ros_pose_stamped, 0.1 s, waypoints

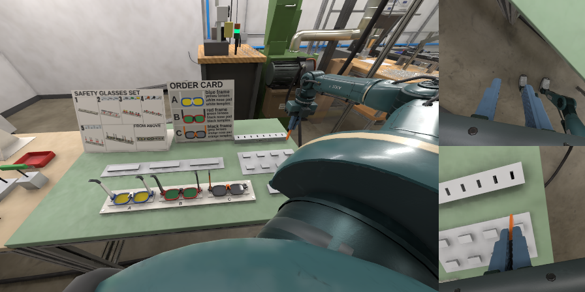R 313 -672 137, 3 0 -100, -57 -82 -1, 5. L 461 324 131, 0 0 -100, -9 -100 0, 32. Base. Head -40 42. Camera 93 -53 525, 57 -47 -67, -64 -77 0
right_pose: {position: {x: 0.3126, y: -0.6723, z: 0.1375}, orientation: {x: -0.955, y: 0.296, z: -0.013, w: 0.003}}
right_gripper: {position: 0.0048}
left_pose: {position: {x: 0.4608, y: 0.3243, z: 0.1315}, orientation: {x: 0.999, y: -0.044, z: 0.002, w: 0.002}}
left_gripper: {position: 0.0324}
base: {forward: 0.0000, left: 0.0000, turn_left: 0.000}
head: {pan: -0.691, tilt: 0.734}

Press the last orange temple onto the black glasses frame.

right_pose: {position: {x: 0.3053, y: -0.6170, z: 0.1360}, orientation: {x: -0.955, y: 0.296, z: -0.013, w: 0.009}}
right_gripper: {position: 0.0000}
left_pose: {position: {x: 0.4602, y: 0.3235, z: 0.1314}, orientation: {x: 0.999, y: -0.043, z: 0.001, w: 0.001}}
base: {forward: 0.0001, left: 0.0001, turn_left: 0.000}
